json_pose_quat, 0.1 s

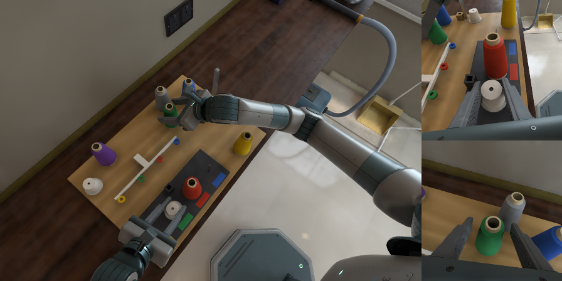R 768 -114 90, 72 19 -67, 26 -97 0, 74. L 519 88 84, 19 -72 -66, -96 -26 0, 40. Base. Camera 408 118 791, 24 -33 -91, -72 -69 6
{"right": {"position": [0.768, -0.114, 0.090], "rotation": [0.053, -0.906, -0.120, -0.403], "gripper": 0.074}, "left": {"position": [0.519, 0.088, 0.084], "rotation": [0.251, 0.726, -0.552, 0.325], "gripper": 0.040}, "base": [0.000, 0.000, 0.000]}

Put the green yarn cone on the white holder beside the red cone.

{"right": {"position": [0.772, -0.113, 0.082], "rotation": [0.053, -0.905, -0.120, -0.405]}, "left": {"position": [0.519, 0.088, 0.055], "rotation": [0.250, 0.726, -0.552, 0.326], "gripper": 0.030}}
